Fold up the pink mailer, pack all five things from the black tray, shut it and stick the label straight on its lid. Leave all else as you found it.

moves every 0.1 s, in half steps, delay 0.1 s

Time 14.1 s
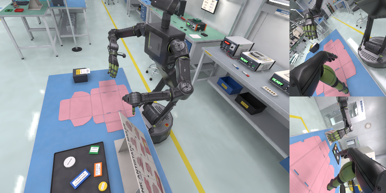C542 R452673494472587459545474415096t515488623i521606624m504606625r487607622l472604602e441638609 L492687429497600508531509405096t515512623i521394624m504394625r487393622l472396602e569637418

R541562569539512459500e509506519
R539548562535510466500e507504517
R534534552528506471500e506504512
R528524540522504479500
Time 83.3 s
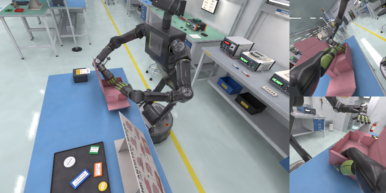C542 R453706516547588510553481418003t517549622i520569625m504566624r488563621l472566609e444651595 L483683450480593532548537420030t555396574i527357597m504346602r482355598l460377585e573651424

hold
Rt503525485i500484495m501495498r500501500
Rt502520490i501487497m501497499r500502500
R499532509t501516492i501489497m500498499
R499536509t500513494i500491498m500498500r501500500
R500538510t500511495i500492498m500499500r500499500
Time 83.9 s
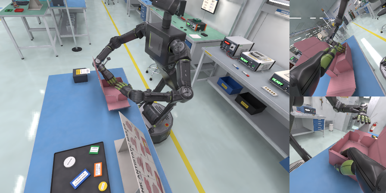C542 R452706516546588510553481418004t517549623i521569625m504566624r488564621l472566609e444651595 L483683450480593532548537420030t555396574i527357597m504346602r482355598l460377585e573651424

R499542512t500510496i500493499l500501500
Rt499509496m500499500
Rt499508497i500494499r500501500
hold
Rt499507497m500500499
hold
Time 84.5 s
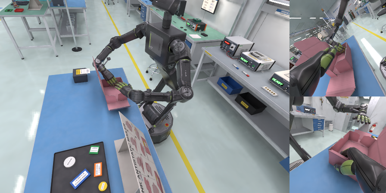C542 R452706516546588509553481418005t518548623i521570625m504567625r488564621l472567609e444651595 L483683451480593532548537420030t555396574i527357597m504346602r482355598l460377585e573651424

Ri499494499r500499500
hold
hold
R504530508518502478500t498506497m500499500e501508471
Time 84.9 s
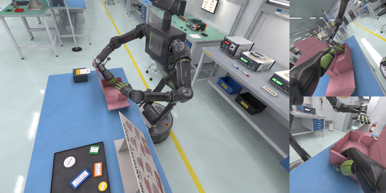C542 R452707516546588509553481418005t518548623i521570626m504567624r488564621l472567609e444651595 L483683451480593532548537420030t555396574i527357597m504346602r482355598l460377585e573651424

R504520505522502479500r500501500
R501516506524500480500
R498514506524498483500
R493514507522494486500
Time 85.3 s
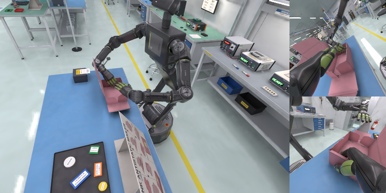C542 R452706516546587516554487417006t516547623i520569626m504567624r488564621l472567609e442649592 L482684450481593532548537420030t555396574i527357597m504346602r482355598l460377585e573651424

R485516507519488487500r500499500
R480518508515484486500
R483518507511484485500
R484520508511484485500
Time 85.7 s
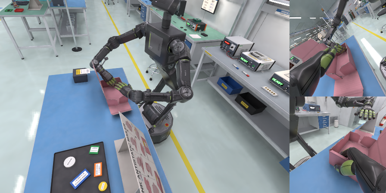C542 R450705516543587525561492421006t516547623i520570626m504567624r488564621l472567609e441648586 L482684450481593532548537420030t555396574i527357597m504346602r482355598l460377585e573651424

R485520507511484485500r500501500
R490522507512488487500
R497526508512492487500
R501524508
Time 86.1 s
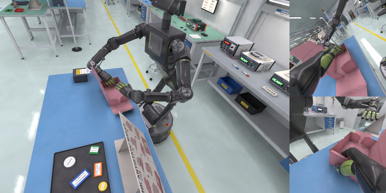C542 R446705516541587529570491429006t516548623i520570626m504567624r488564621l473567609e441647579 L482684450481593532548537420030t555396574i527357597m504346602r482355598l460377585e573651424

R501524508514498488500
hold
hold
R503516510 L496500505
R505512511515498486500 L496500512500498500500
